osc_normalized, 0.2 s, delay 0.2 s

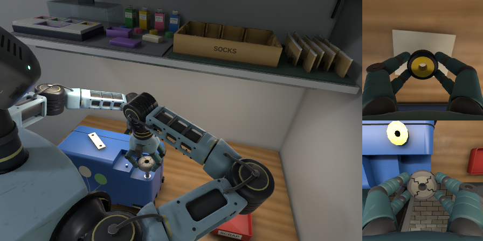R 368 -52 253, 15 5 -99, 35 -94 0, 41, tips 19 -29 131, 19 29 131, -19 28 131, -19 -29 131. L 612 205 69, 15 5 -99, 34 -94 1, 40, tips 19 28 131, 19 -28 131, -19 -29 131, -19 29 131. Base. Camera -38 -393 774, 72 41 -56, 53 -84 8

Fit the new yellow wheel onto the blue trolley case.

[0.000, 0.000, 0.000, 0.000, 0.000, 0.000, 0.54, 0.000, 0.000, 0.000, 0.000, 0.000, 0.000, 0.000, 0.000, 0.000, 0.000, 0.000, 0.000, -0.005, -0.001, -0.004, 0.012, -0.003, 0.000, 0.55, 0.000, -0.006, 0.000, 0.000, 0.000, 0.000, 0.000, 0.006, 0.000, 0.000, -0.006, 0.001, 0.000, 0.000, 0.000]
